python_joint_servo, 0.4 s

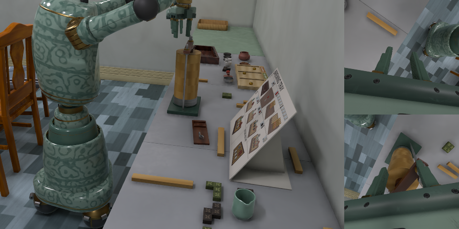R joints 131 33 -96 83 -113 128 -109, 535 -184 326, -1 -1 -100, 91 42 -1, 59. L joints 120 37 -97 72 -91 102 -86, 600 186 266, 0 -38 -92, -100 0 1, 38. Torso joints 239. Base. Camera 181 -1569 618, 21 87 -44, 98 -21 4
right.servo_j([2.279, 0.569, -1.683, 1.457, -1.971, 2.238, -1.895])
right.gripper.move(0.059)
left.servo_j([2.094, 0.646, -1.697, 1.263, -1.589, 1.783, -1.499])
left.gripper.move(0.038)
torso.move(0.239)
base.move(0.000, 0.000, 0.000)

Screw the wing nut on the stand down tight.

right.servo_j([2.275, 0.527, -1.723, 1.325, -1.976, 2.227, -1.991])
right.gripper.move(0.060)
left.servo_j([2.094, 0.645, -1.697, 1.261, -1.589, 1.783, -1.499])
